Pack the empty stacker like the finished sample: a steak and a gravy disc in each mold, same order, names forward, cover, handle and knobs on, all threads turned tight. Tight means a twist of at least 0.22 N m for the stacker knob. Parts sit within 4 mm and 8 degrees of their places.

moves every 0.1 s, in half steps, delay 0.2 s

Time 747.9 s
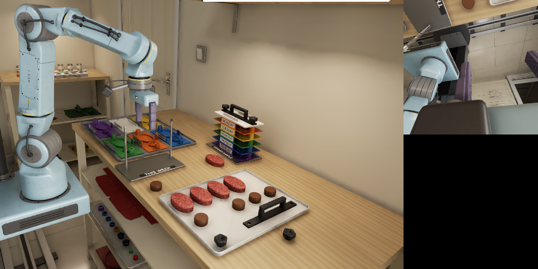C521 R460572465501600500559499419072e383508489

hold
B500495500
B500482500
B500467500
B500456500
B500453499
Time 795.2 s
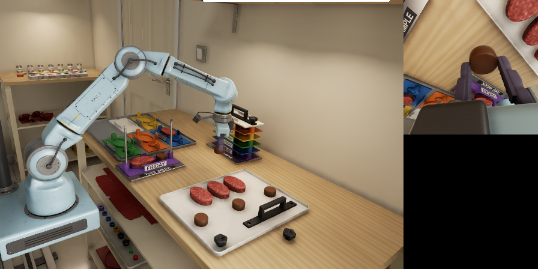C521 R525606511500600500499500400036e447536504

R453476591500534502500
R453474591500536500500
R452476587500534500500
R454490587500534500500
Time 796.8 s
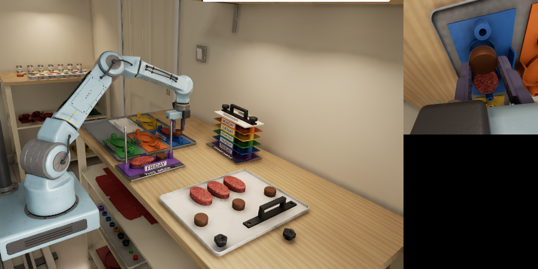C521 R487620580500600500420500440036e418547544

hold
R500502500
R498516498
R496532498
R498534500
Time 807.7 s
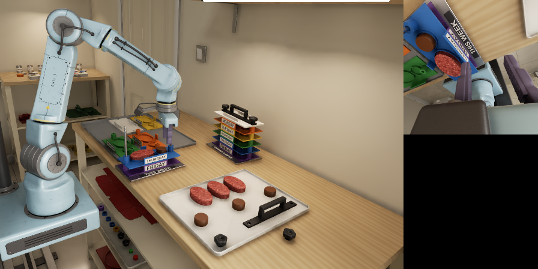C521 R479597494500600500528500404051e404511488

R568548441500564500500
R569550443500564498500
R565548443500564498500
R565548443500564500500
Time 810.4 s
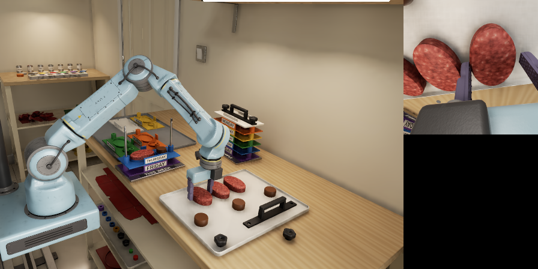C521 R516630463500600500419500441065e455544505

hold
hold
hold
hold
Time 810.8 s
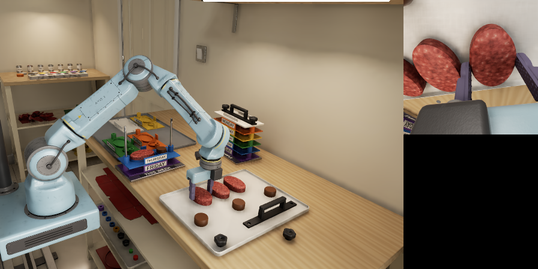C521 R515630463500600500419500441057e455544505

hold
R500480502500500500490
R500460502
R500452500
R500460500
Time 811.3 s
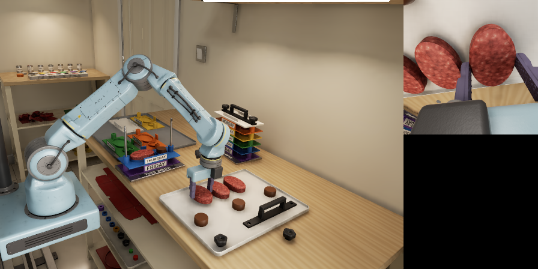C521 R516627463500600500419500441057e454544505

R500476500
hold
hold
hold
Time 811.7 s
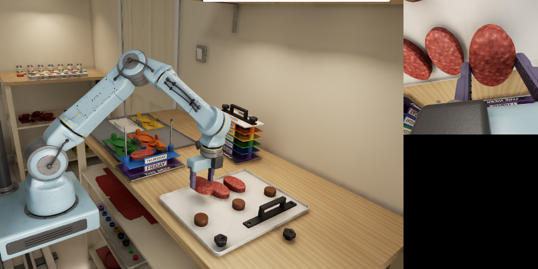C521 R515620463500600500419500441057e451540504

R480480524
R461460548
R446446564e427458537
R444448566
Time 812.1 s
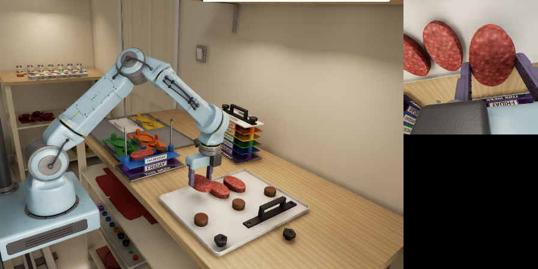C521 R513617467500600500419500441057e449539505

R441446570
R439444570
R439448572
R437454577
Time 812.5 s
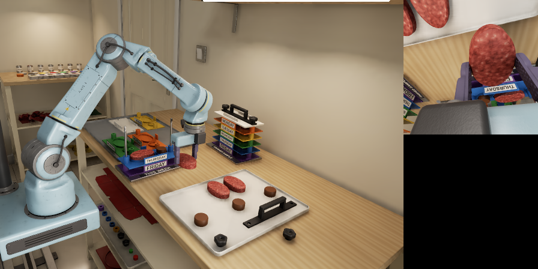C521 R500606481500600500419500442057e432529511

R435466577498498500500e413474515
R432476579e415480517
R432488581e421486512
R432496581e425490512
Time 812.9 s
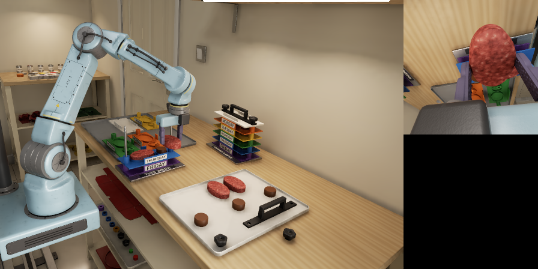C521 R486597497500600499419500441057e413521514

R430500583e427494511
R430502581e431498513
R432508579e433504517
R434514579e438508522
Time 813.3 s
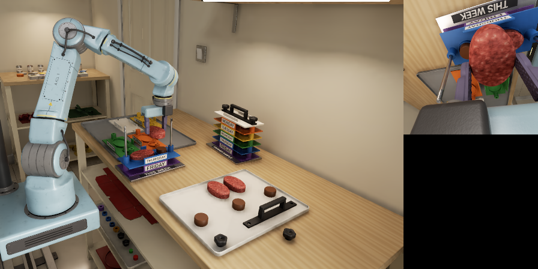C521 R471597515500600500419500441057e396519516

R434524579e441514528
R435532577
R435540575
R435544573
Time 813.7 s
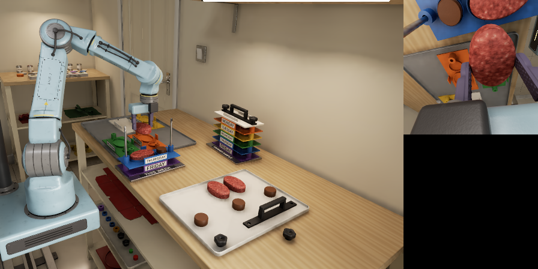C521 R456601531500600500419500441057e382521521

R437548573
R439548572
R441546570
R441546570
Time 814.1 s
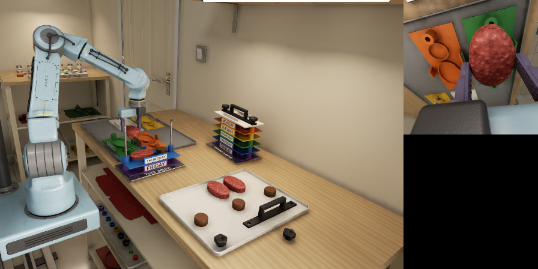C521 R442610547500600500419500441057e370527528

R448540562e459538530
R460530546e466530523
R478514524
R495504507
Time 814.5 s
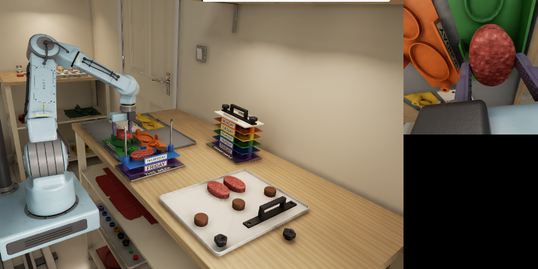C521 R430620561500600499419500441057e361535536

hold
hold
R498520500
R498538500
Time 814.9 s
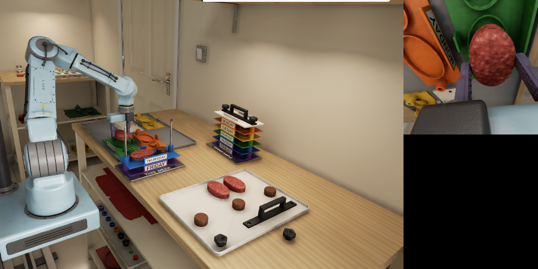C521 R428621563500600500419500441057e359537537

R498538500
R500526498500500500510
R500514498500500500506
hold
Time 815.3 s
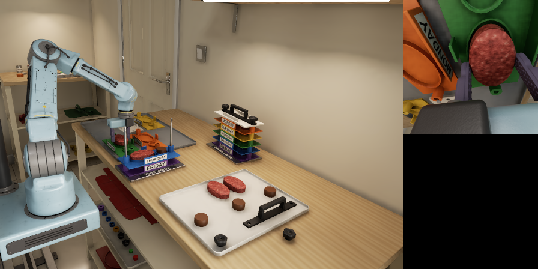C521 R428628563500600500419500441057e359540540

hold
hold
hold
R502464502
R506432499
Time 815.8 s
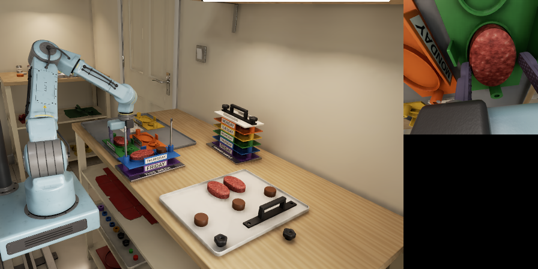C521 R428629563500600500419500441063e359540541

R518430476
R532440455500500500487
R540440438
R543438431e527458453
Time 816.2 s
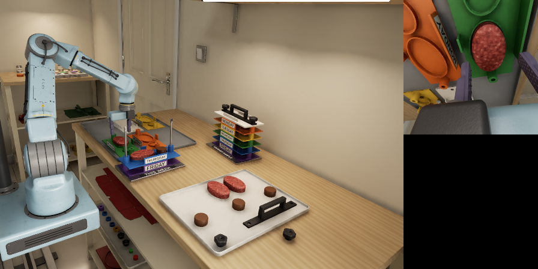C521 R431617560500600500420500441062e360534535

R547436427e527460451
R545438427
R545436429
R547436429
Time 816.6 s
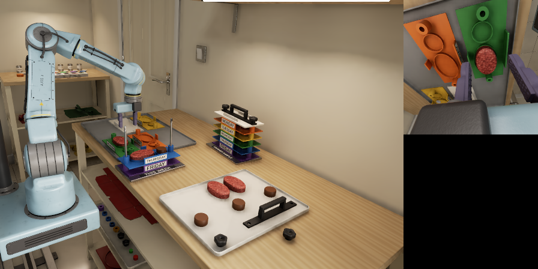C521 R441603545500600500419500441050e366525525

R547436427
R545438429
R547444427
R551454423
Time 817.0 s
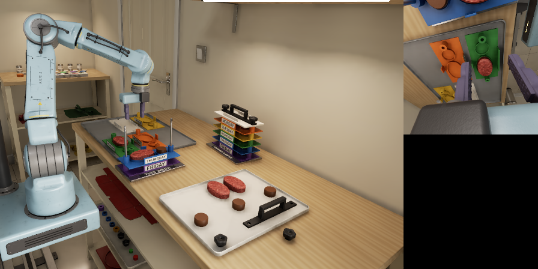C521 R451589529500600500419500441050e373517512

R554472416
R555492412
R551510423e550488459
R545520431
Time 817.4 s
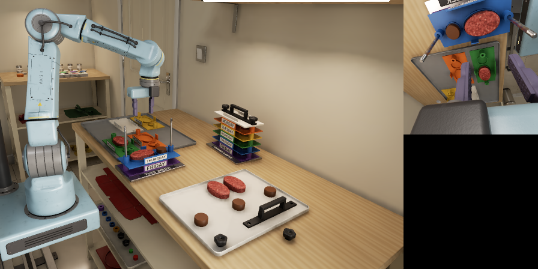C521 R462581511500600500419500441050e382512502

R542528434e545504506
R540534438e546516542
R542536437e556524559
R543538431e567528550
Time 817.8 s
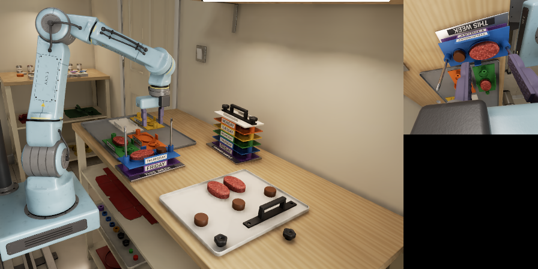C521 R472586496500600500419500441050e393511497

R545542427e575526527
R547542425e579522504
R549542425e584524494
R551544423e587528489
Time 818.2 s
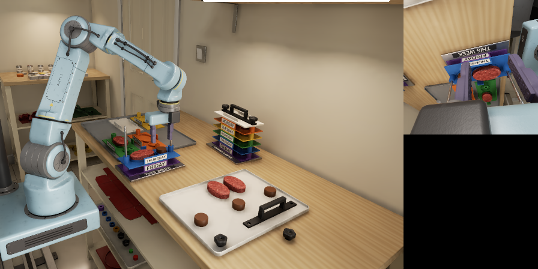C521 R482594481500600500420500441050e406517507

R552548418500502500500e593532483
R550546419e590534477
R550546417e590538471
R552546416e587542465
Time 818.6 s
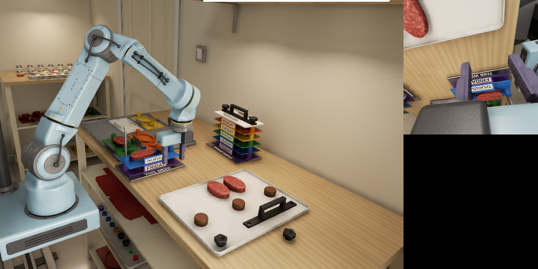C521 R493604465500600500419500441050e425523505

R552546418e582544458
R552548416e582548452
R552546418e575550448
R547542427e565548449
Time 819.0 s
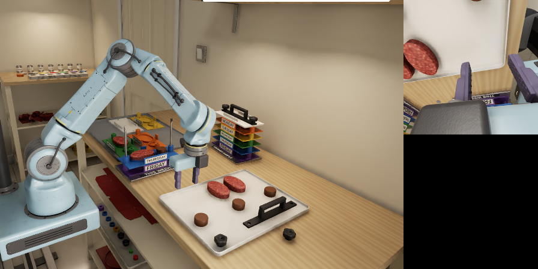C521 R504614446499600500419499441050e445532497

R538534440e550542457
R524522461e531528471
R512508483e515514486
R504500500502500500500e504502498
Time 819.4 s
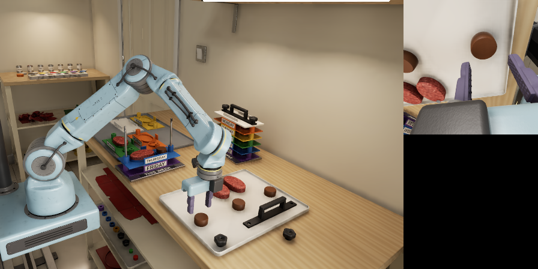C521 R514623432500600499419499441050e459542487

hold
R500500500
R498508502
R496522504
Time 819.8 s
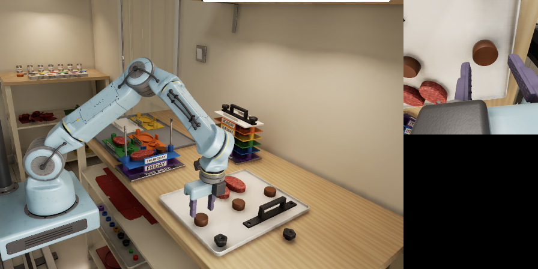C521 R515623431500600500419500441050e461543485

R496530504
R496528500
R494518497
hold
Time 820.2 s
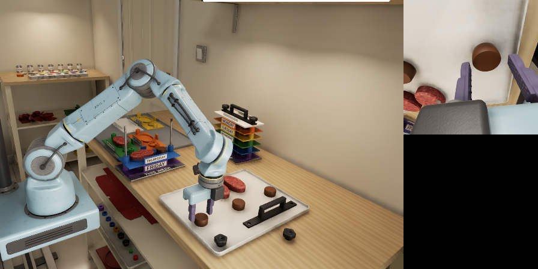C521 R514628432500600500419500441050e462545485

R500502500
R502500500500500500483
R500500500
hold
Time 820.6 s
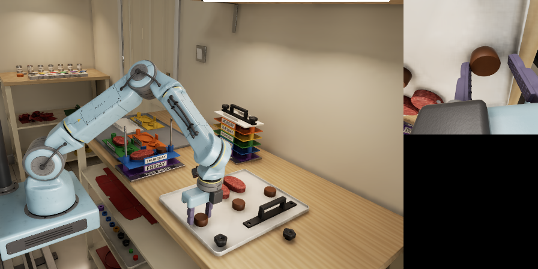C521 R513630431500600500419500441050e463545485

hold
R500500500500500500492
hold
hold
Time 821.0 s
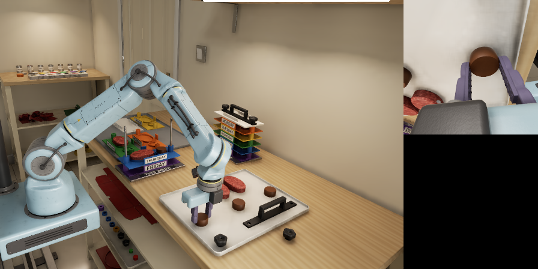C521 R513629431500600500419500441037e463545485

hold
R502480500
R502460500
R500454500
R500460500
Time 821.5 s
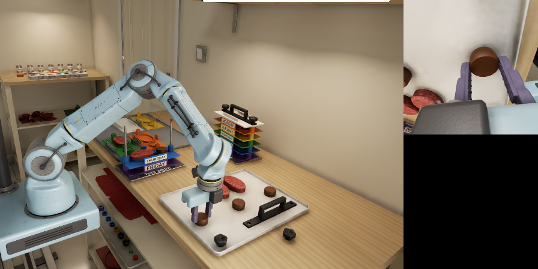C521 R513628431500600500419500441037e462545485

R500476500
hold
hold
hold
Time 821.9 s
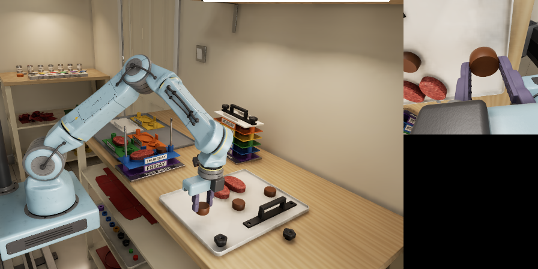C521 R513620431500600500419500441037e459541485

R481490530
R460478562e453466551
R446468584
R446470586498500500500
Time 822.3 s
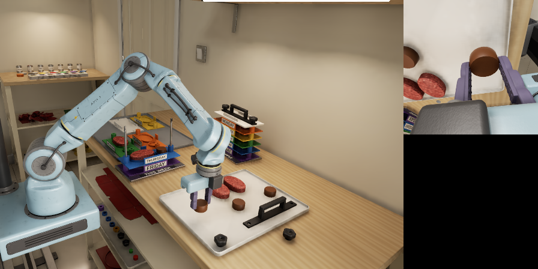C521 R511619435500600501419500441037e457540486

R442470586
R441468588
R443468588e414462545
R445468588e414466541
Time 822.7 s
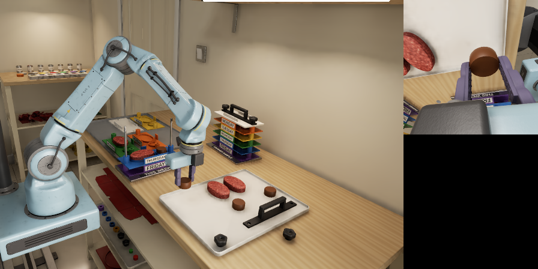C521 R498612454500600500419500441037e441530499

R443468590e411468531
R443468588
R444470586e407464491
R445470588e405456457
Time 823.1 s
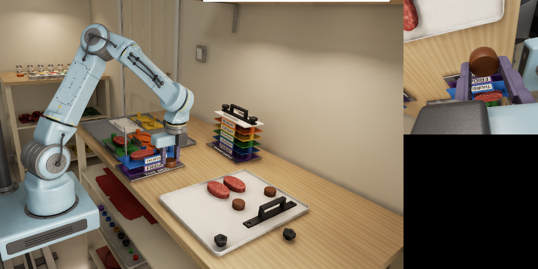C521 R486605473500600500419500441037e422522507

R441470590e411456433
R443476590e428464419
R441482592e447472415
R443486590500500500500e465482435
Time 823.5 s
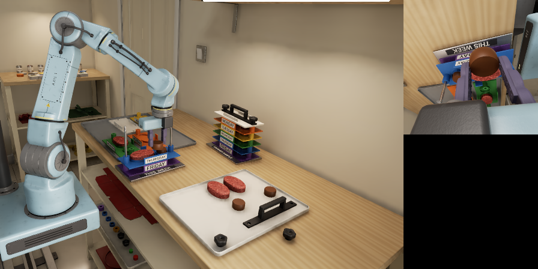C521 R473599492500600500419500441037e402513500

R439494593
R441502590
R441512590
R443524590
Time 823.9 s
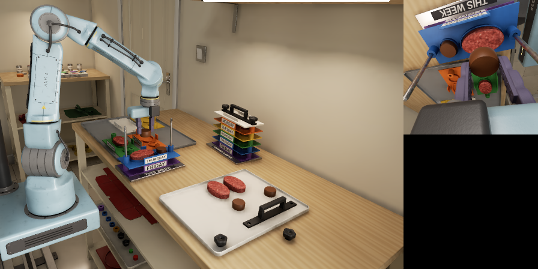C521 R460597512500600500419500441037e393509485

R446542584
R449558577
R455568571
R458574564
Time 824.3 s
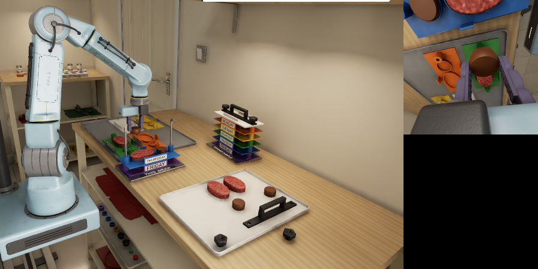C521 R448604530500600500419500441037e390510491

R465568554
R472554541
R484530524
hold
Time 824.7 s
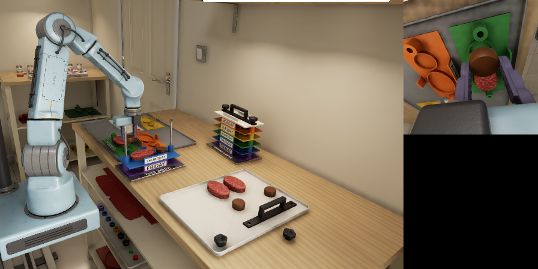C521 R439618543500600500419500441037e387515508

hold
hold
R502522500e498512524
R502542500e504518538
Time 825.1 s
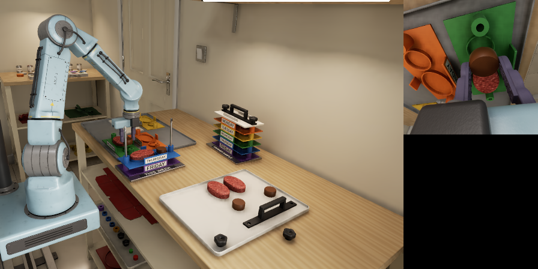C521 R438621545500600500419500441037e386516512

R502542500
R502528498500500500510
R500514498500500500509
hold
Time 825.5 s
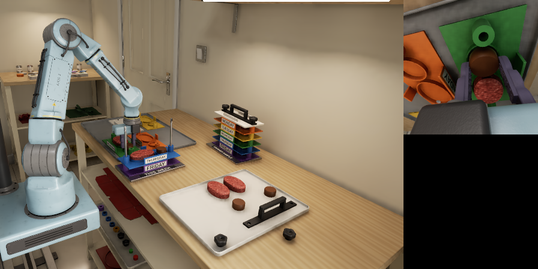C521 R438628545500600500419500441037e387519518

hold
hold
hold
R502464502
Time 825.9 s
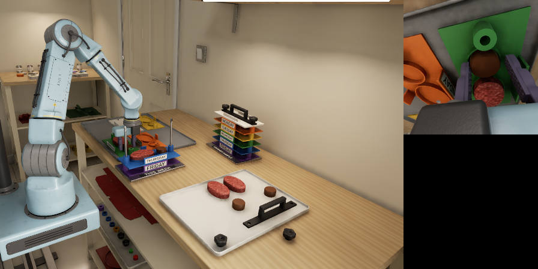C521 R438629545500600500419500441046e388520519

R498434504
R474446503
R446478503500500500465
R424498506
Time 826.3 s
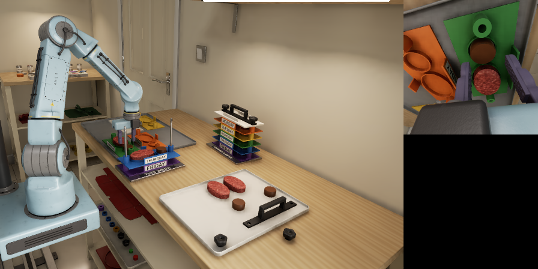C521 R437620546500600500419500441046e386517514

R420504504
R432508503
R448510501
R474508503500498500500
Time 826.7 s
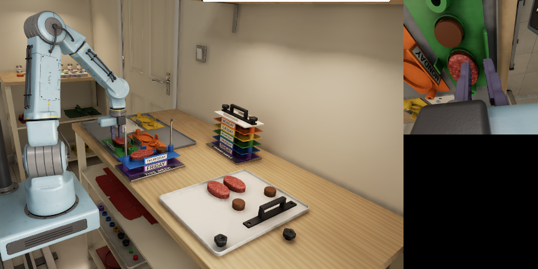C521 R422620547500600500419500441012e379514506

R490502501
hold
hold
R500520500500502500500
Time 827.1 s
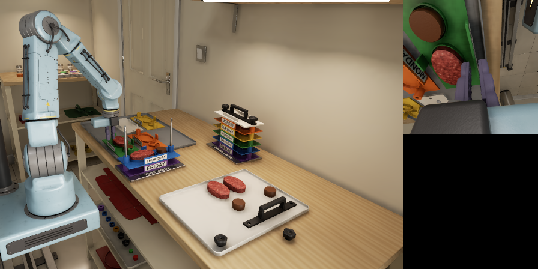C521 R417621547500600500420500440011e377513504

R498540500
R498542500
R498534498
R498518498
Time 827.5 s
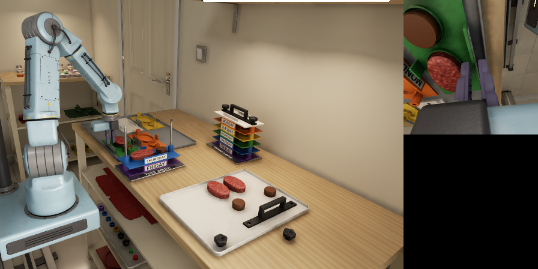C521 R416626547500600500419500441011e377515508

hold
hold
R500500500500502500489
hold
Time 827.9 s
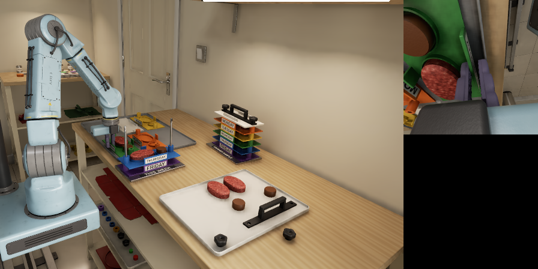C521 R416630547500600500419500441011e377516512

hold
hold
hold
hold
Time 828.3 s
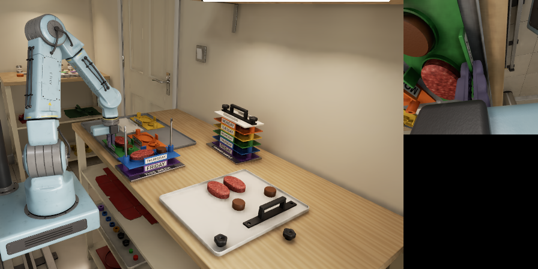C521 R416630547500600500419500442003e377516512

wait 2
R500480500
R500462500
R500454500
R500460502
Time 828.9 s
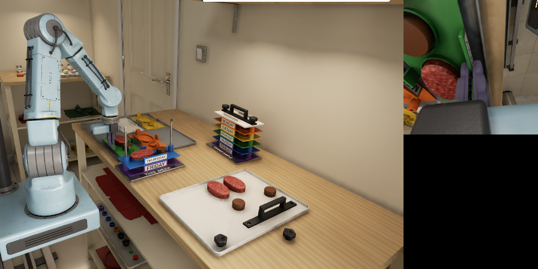C521 R416627547500600500419500442003e377516510

R500474502
hold
hold
hold
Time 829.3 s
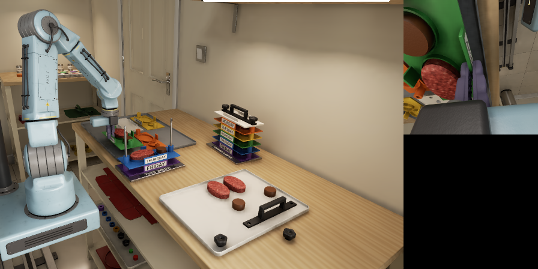C521 R416620547500600500419500442003e377513503

hold
R515472486500486498500
R532444475500472498500
R541426466502466500500
R539426468500464500500
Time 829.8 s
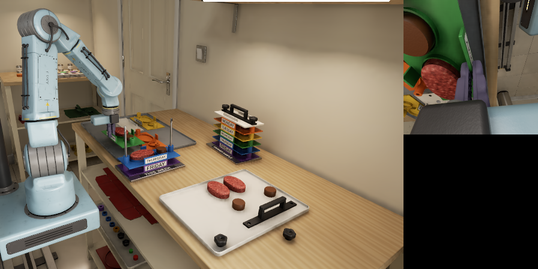C521 R418616545500600500423500436003e378512500

R539424466500464500500
R541422466500462500500
R543422466500462500500
R543422466500462498500e544504421
